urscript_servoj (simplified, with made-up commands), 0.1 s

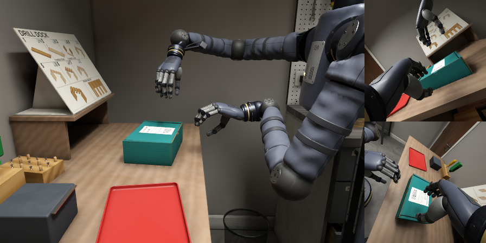R joints 86 41 -79 89 109 -66 -37, 556 -102 177, 0 3 -100, 16 99 3, 64, tips 15 8 124, 21 87 125, 4 87 125, -13 87 122, -28 89 109. L joints 21 4 -77 114 -62 -101 68, 432 -31 76, 69 15 -71, -69 -16 -70, 41, tips 15 -19 124, 21 -75 125, 4 -75 126, -12 -76 122, -27 -78 109. Torso joints 743. Base. Camera 333 835 339, 19 -94 -27, -98 -20 0
right: servoj([1.4932, 0.7139, -1.3762, 1.5540, 1.8951, -1.1551, -0.6395])
right: rq_move(85)
right: set_thumb([0.015, 0.008, 0.124])
right: set_index([0.021, 0.087, 0.125])
right: set_middle([0.004, 0.087, 0.125])
right: set_ring([-0.013, 0.087, 0.122])
right: set_little([-0.028, 0.089, 0.109])
left: servoj([0.3631, 0.0712, -1.3417, 1.9914, -1.0888, -1.7551, 1.1853])
left: rq_move(146)
left: set_thumb([0.015, -0.019, 0.124])
left: set_index([0.021, -0.075, 0.125])
left: set_middle([0.004, -0.075, 0.126])
left: set_ring([-0.012, -0.076, 0.122])
left: set_little([-0.027, -0.078, 0.109])
set_torso([0.743])
set_base([0.000, 0.000, 0.0000])

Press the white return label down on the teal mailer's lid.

halt
